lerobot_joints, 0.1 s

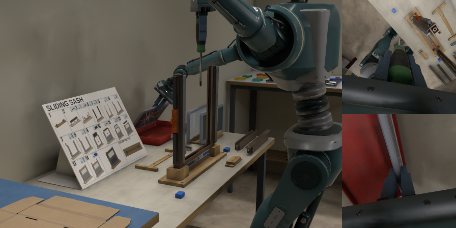R joints 75 32 -100 42 84 -31 -73, 717 -343 132, 61 1 -80, 80 2 61, 9. L joints 146 52 -103 128 135 -95 110, 268 179 486, 0 0 -100, 59 -81 0, 29. Torso joints 431. Base. Camera -308 1478 558, 45 -87 -21, -89 -46 0
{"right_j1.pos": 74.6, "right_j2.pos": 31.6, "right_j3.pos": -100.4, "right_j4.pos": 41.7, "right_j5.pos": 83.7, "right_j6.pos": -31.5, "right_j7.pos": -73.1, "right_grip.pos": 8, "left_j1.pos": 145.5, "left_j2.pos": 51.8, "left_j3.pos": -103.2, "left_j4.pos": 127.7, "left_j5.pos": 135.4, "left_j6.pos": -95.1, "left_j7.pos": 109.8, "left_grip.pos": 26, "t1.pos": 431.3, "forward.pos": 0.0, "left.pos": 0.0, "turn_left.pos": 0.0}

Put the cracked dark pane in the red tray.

{"right_j1.pos": 72.9, "right_j2.pos": 30.1, "right_j3.pos": -100.9, "right_j4.pos": 39.1, "right_j5.pos": 84.8, "right_j6.pos": -29.5, "right_j7.pos": -74.2, "right_grip.pos": 0, "left_j1.pos": 145.6, "left_j2.pos": 51.9, "left_j3.pos": -103.1, "left_j4.pos": 127.8, "left_j5.pos": 135.4, "left_j6.pos": -95.1, "left_j7.pos": 109.8, "left_grip.pos": 0, "t1.pos": 431.6, "forward.pos": 0.0, "left.pos": 0.0, "turn_left.pos": 0.0}
